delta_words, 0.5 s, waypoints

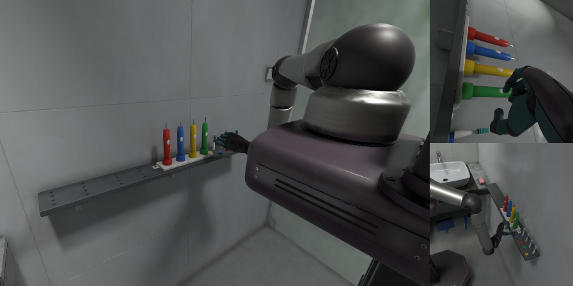R 36 336 867, -66 12 74, -70 -45 -55, 18, tips 16 23 106, 17 70 107, 6 44 73, -10 40 65, -21 39 59. Base. Camera 415, 2 37 93, 100 -6 0

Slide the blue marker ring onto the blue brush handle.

R right 4 down 13 away 14 tipnear 26 cw 22 tipleft 12 close 2t501502500i500499500m500500501r500500501l500500501 B500500500
